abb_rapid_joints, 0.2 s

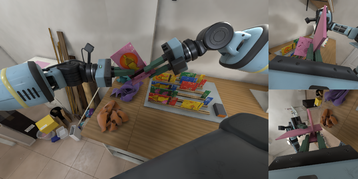R joints 108 73 -68 123 121 -51 57, 450 -183 284, 23 81 -54, -12 -53 -84, 25. L joints 118 22 -99 90 9 34 -101, 484 -122 280, -20 -98 -5, -98 20 0, 3. Torso joints 404. Base. Camera 189 -28 508, 64 -23 -73, -34 -94 0
T_ROB_R: MoveAbsJ [108.2,72.9,-68.4,123.1,121.4,-50.9,57.3], vmax, fine, tool0;
T_ROB_R: g_MoveTo 25.2;
T_ROB_L: MoveAbsJ [118.2,22.3,-99.4,90.2,8.9,34.3,-101.3], vmax, fine, tool0;
T_ROB_L: g_MoveTo 3.2;
Set_torso [403.8];
Set_base [0.0,0.0,0.0];

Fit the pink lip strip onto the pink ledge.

T_ROB_R: MoveAbsJ [107.7,71.1,-69.2,123.7,118.7,-49.1,59.4], vmax, fine, tool0;
T_ROB_R: g_MoveTo 0.0;
T_ROB_L: MoveAbsJ [118.2,22.2,-99.4,90.2,8.9,34.2,-101.4], vmax, fine, tool0;
T_ROB_L: g_MoveTo 0.2;
Set_base [-0.1,-0.1,0.0];
